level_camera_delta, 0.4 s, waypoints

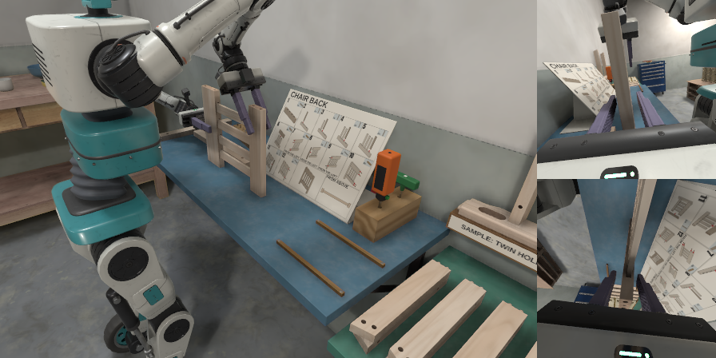R -26 342 913, 35 82 -46, 80 0 60, 48. L -179 416 1114, 61 -1 -79, -79 0 -61, 48. Base. Camera 563, 0 49 87, 100 -1 0

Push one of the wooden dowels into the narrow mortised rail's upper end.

R497481503501500500500 L487502517500500501500 B500500500
